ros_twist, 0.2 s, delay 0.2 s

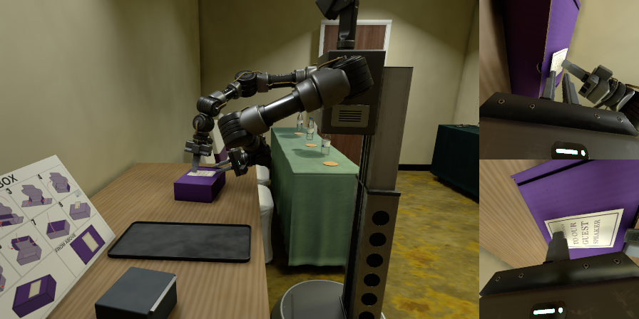R 644 -13 911, 18 17 -97, -98 6 -18, 0. L 535 -4 926, 94 -3 -35, 35 -2 94, 14. Base. Camera 246 1196 1299, 15 -95 -26, -99 -16 1

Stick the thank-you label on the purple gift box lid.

right_twist: {linear: {x: -0.023, y: 0.001, z: 0.034}, angular: {x: 0.00, y: 0.00, z: 0.00}}
right_gripper: {position: 0.000}
left_twist: {linear: {x: -0.032, y: 0.178, z: 0.054}, angular: {x: -0.01, y: 0.48, z: 0.00}}
left_gripper: {position: 0.014}
cmd_vel: {linear: {x: 0.000, y: 0.000}, angular: {z: 0.00}}
